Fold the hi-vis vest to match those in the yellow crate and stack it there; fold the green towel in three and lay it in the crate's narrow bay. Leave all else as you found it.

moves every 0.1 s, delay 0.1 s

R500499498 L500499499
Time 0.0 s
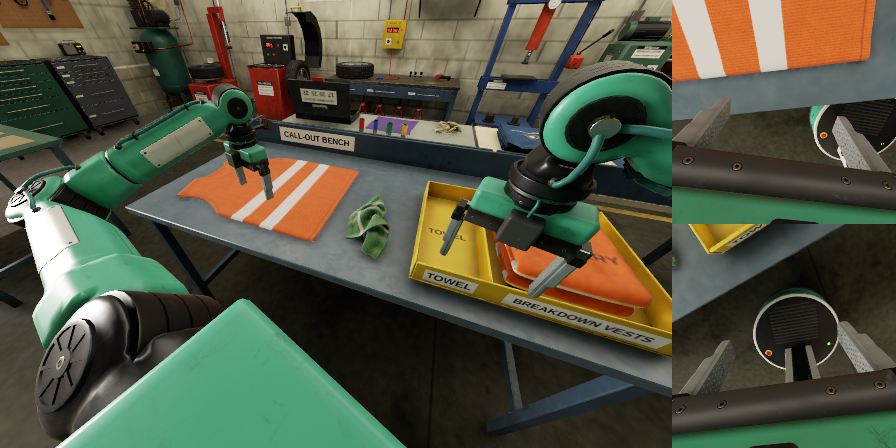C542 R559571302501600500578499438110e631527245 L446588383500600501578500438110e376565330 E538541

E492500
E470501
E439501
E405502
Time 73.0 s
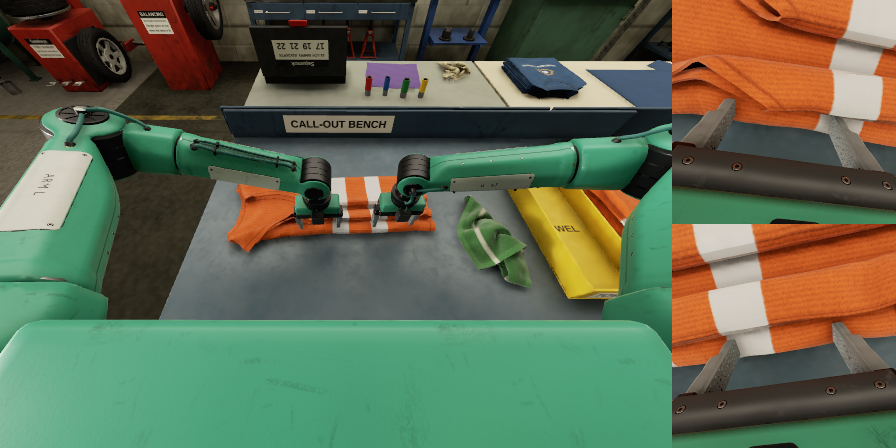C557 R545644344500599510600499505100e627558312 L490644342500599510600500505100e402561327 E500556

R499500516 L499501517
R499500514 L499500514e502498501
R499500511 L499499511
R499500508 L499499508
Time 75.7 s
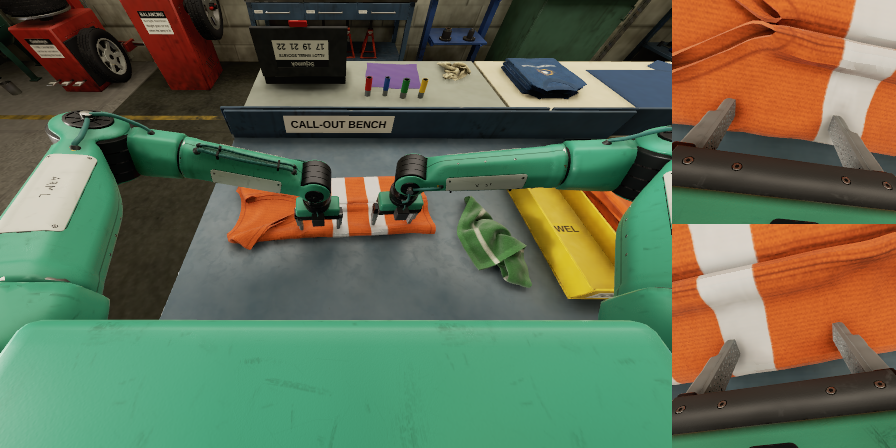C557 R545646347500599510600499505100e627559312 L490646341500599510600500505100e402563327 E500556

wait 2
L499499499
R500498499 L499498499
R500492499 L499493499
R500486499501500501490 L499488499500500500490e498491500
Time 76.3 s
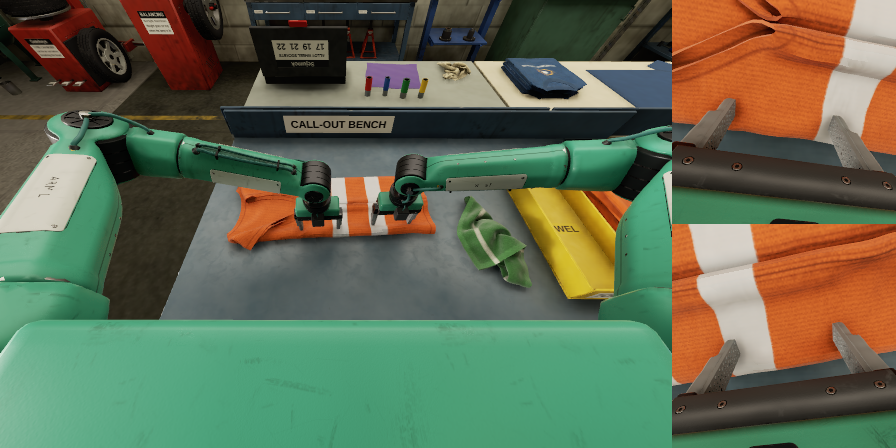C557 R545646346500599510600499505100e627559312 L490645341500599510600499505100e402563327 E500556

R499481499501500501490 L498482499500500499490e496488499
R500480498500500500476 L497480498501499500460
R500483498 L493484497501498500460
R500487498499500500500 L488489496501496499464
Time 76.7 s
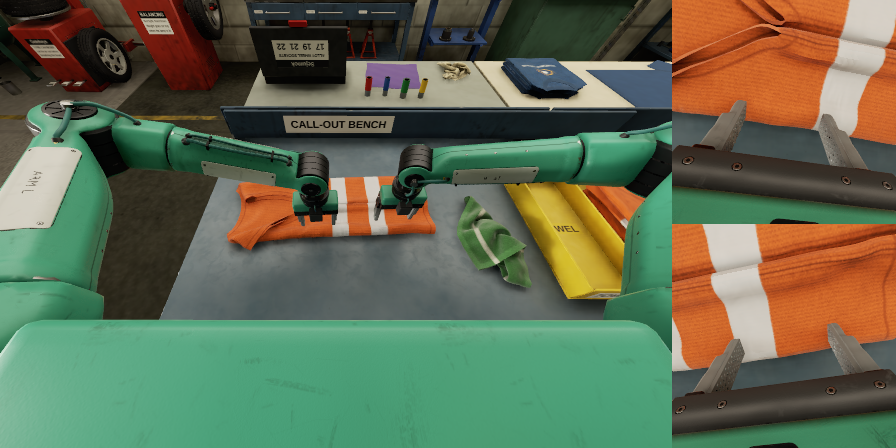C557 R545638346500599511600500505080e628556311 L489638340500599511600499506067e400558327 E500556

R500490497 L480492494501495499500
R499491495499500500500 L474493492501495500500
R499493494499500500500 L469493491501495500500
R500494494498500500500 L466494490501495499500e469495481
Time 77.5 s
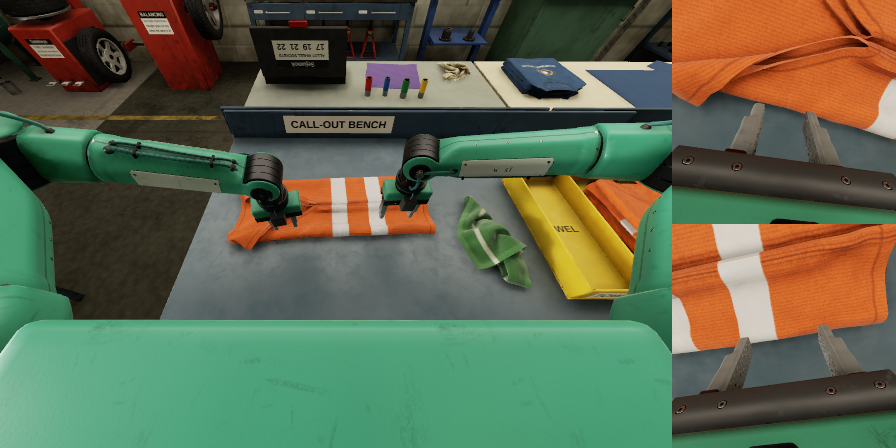C557 R545633343499600508600500505070e630552310 L465634334501599515598496520042e378554314 E500556

R500495493498500500500 L465498487501495500500
R500495493 L468500488501496499500
R501494493498500500500 L471503488501496499500e477500473
R500494492497500500500 L472506488501496500500
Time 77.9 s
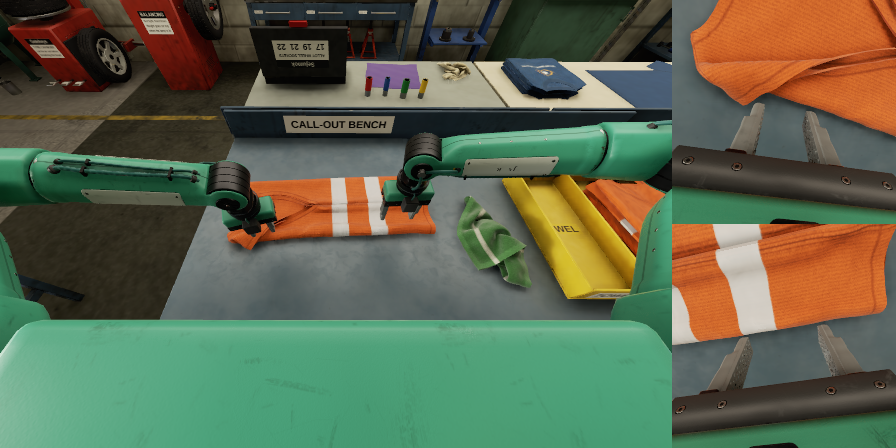C557 R545631340499600505600500505070e630552309 L451634329501599516596495526042e365555301 E500556

R500494493497500500500 L475508488501496500500
R500495494498500500500 L478510489501497500500
R501497494498500500500 L483509491501498500500
R501498495 L489506493500498500500
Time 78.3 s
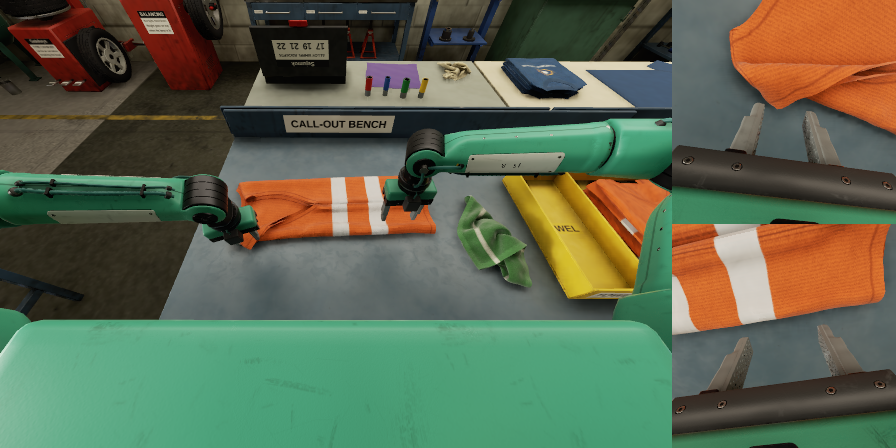C557 R545628338499600501600501505070e631551309 L441637325500598518595494531042e356556290 E500556

L494503496
hold
hold
R500499499
hold
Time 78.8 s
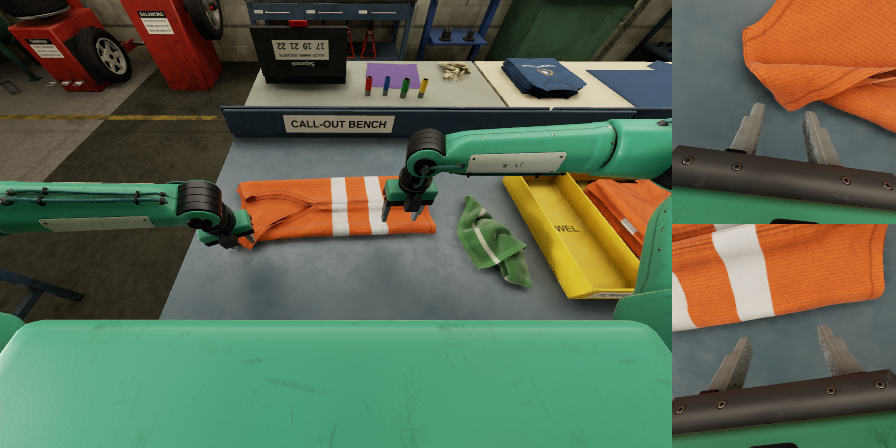C557 R545628337499600501600501505070e631551309 L438638323500598517594494532042e354557287 E500556

L501501500500501500500
L502503501500502500500
L502506502500502501500
L502508502500503501500
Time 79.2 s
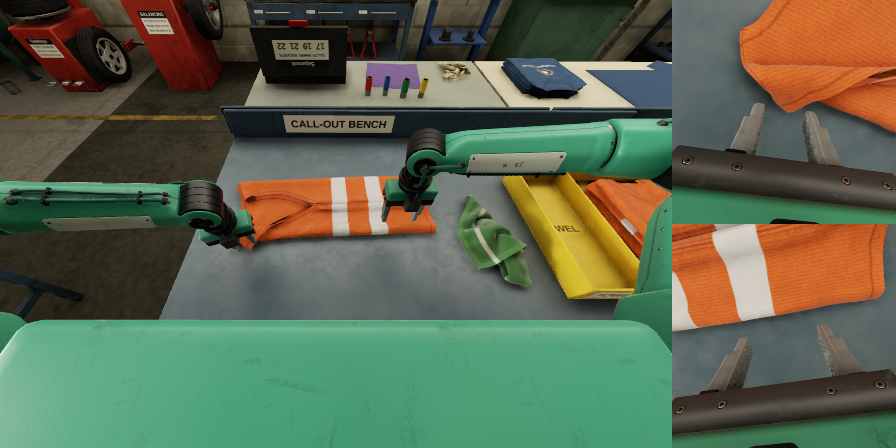C557 R545628337499600501600501505070e631551309 L439639324500598517595494531042e354557287 E500556

L502509502500504501500
L502510501500504501500
L501511500
L501511500501501500500
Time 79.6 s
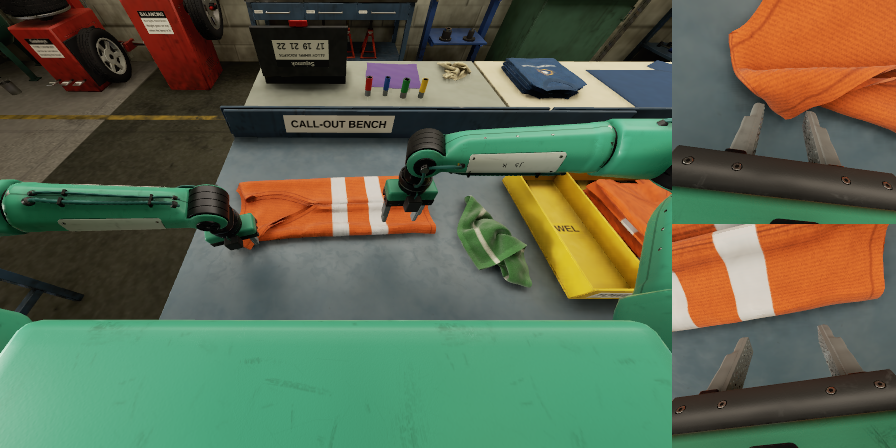C557 R545628337499600501600501505070e631551309 L439644325500599517596496526042e356559289 E500556

L500510499
L500508499500501500500e503501504
L500506499
L500504500
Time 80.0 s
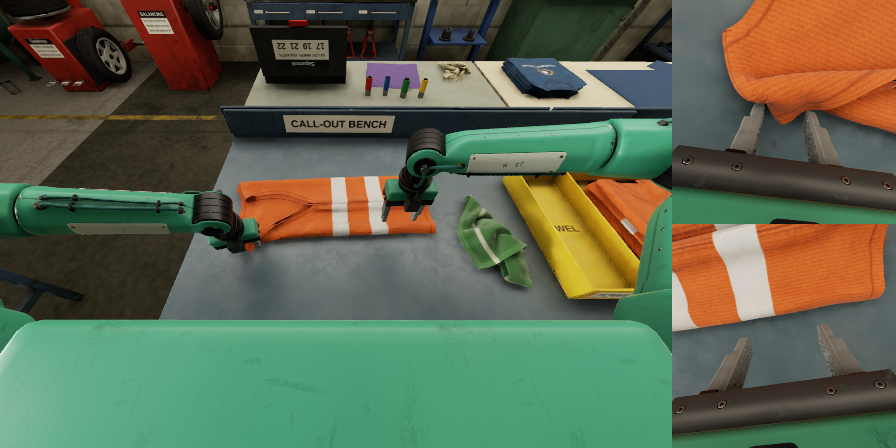C557 R545628337499600501600501505070e631550309 L439648325500598517597496525042e356561290 E500556

L500502499
hold
hold
hold
L501500500500500500490
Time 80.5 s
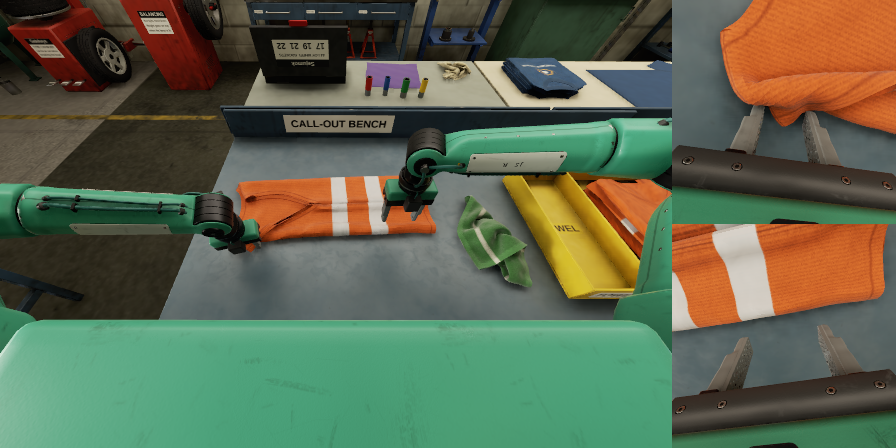C557 R545628337499600501600501505070e631550309 L439649325500598517597496525042e357561291 E500556

L500500500500500500490
L500500499500500500490
L500499499
L500499499500500500490
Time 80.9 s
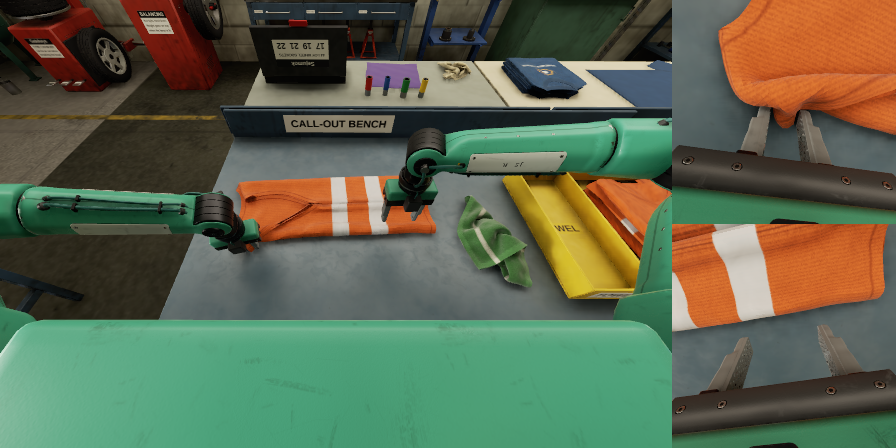C557 R545628337499600501600501505070e631550309 L439649325500599517597495525029e357561291 E500556

hold
hold
hold
L501499499501500500491
hold
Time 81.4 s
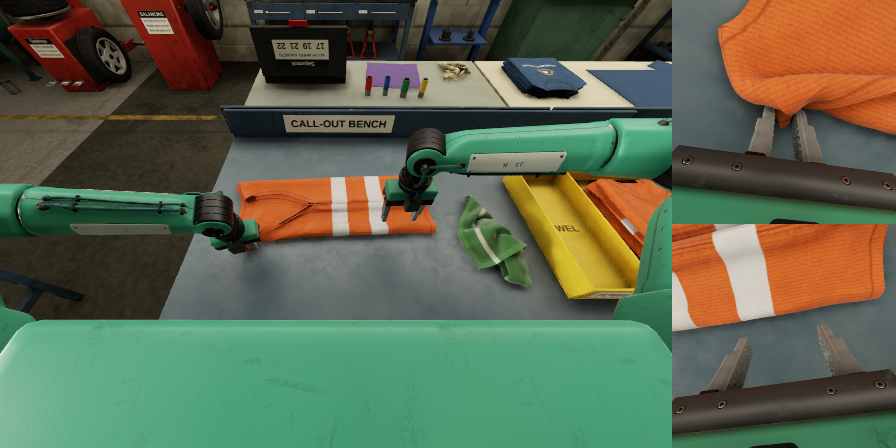C557 R545628337499600501600501505070e631550309 L439649325500598517597495525012e357561291 E500556

hold
hold
L500500499500500500494
L500500499500500500494
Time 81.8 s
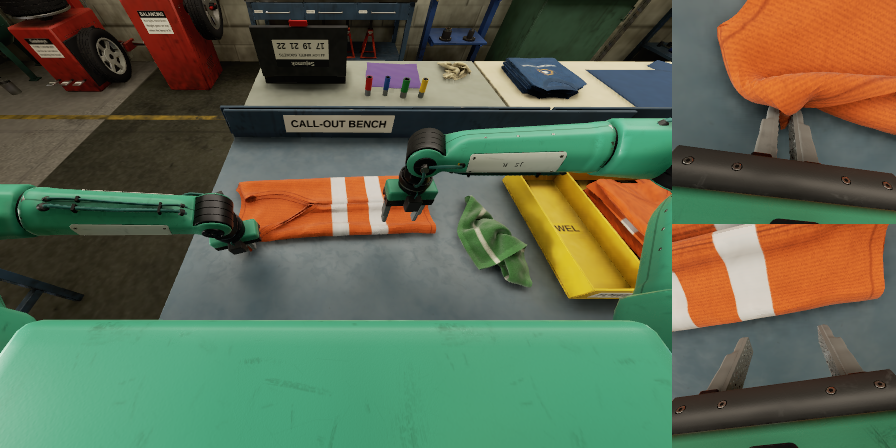C557 R545628337499600501600501505070e631550309 L440649325500598518597495525009e357561291 E500556

hold
L500499499
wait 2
L499495500497500501500
L499491501495500501500
L499486502492499500500
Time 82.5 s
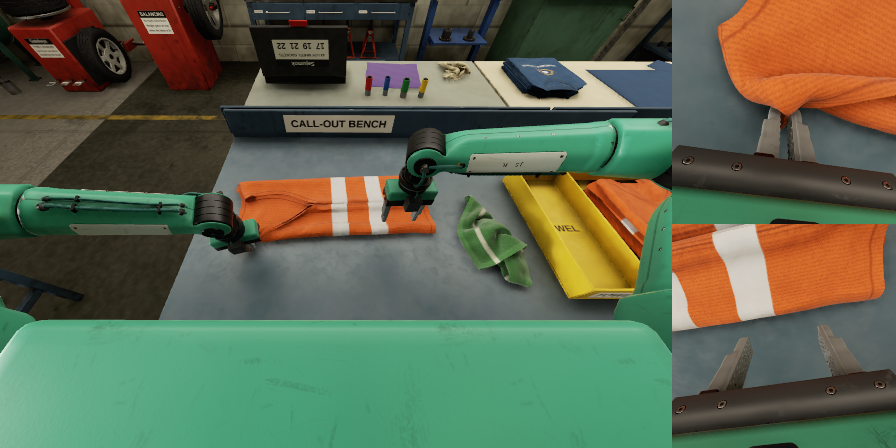C557 R545628337499600501600501505070e631550309 L439648325500599516597496525009e357561291 E500556

L498484502489499500500
L497483503487500500500
L496485504486500500500
L495486505486500500500
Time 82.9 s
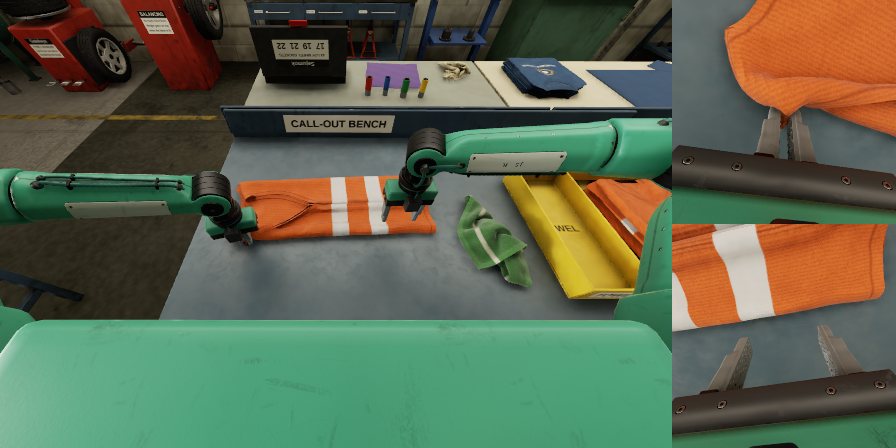C557 R545628337499600501600501505070e631550309 L438642327500600502597500526009e357557292 E500556

Re499500501 L494487505486500501500e507492510
Re499499501 L493489505486500501500e508493511
L493490506486500500500e510495512
L493492506485500500500
